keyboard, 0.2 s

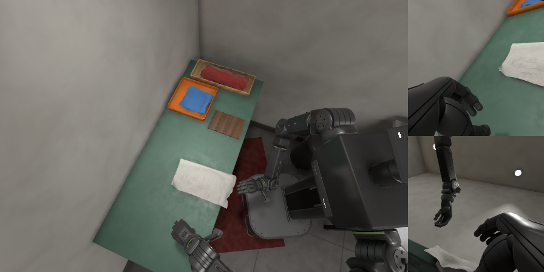R 164 988 131, -97 8 -25, -7 -100 -2, 66, tips 12 0 105, 17 78 105, 3 79 105, -11 79 103, -23 79 90. L -69 836 -22, -1 100 0, 76 0 -65, 22, tips 13 -22 104, 18 -56 105, 3 -57 105, -10 -57 103, -23 -58 92. Base. Camera 1783, 0 92 39, 100 1 0

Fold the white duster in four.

R> a15 s1 j1 x1 L> x1
